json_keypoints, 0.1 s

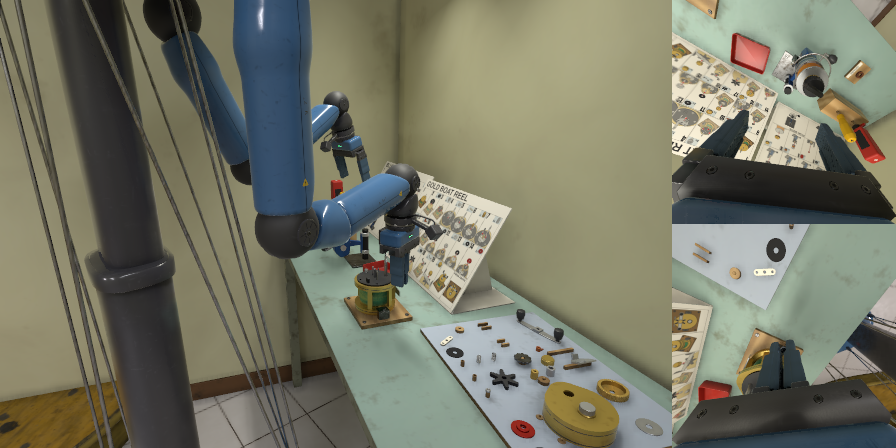R 383 -161 139, 0 -1 -100, -97 -26 0, 8. L 575 216 303, 29 0 -96, 0 100 0, 94. Base. Camera -227 -725 527, 58 76 -30, 79 -62 -3
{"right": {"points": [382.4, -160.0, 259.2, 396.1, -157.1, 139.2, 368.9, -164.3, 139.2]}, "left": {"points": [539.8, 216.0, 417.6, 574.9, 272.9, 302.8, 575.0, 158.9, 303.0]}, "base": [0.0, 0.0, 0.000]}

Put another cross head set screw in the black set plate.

{"right": {"points": [386.8, -117.5, 271.9, 399.2, -113.4, 151.9, 374.8, -122.9, 151.9]}, "left": {"points": [539.9, 216.1, 417.5, 575.1, 272.9, 302.7, 575.1, 158.9, 302.9]}, "base": [0.1, 0.0, 0.000]}
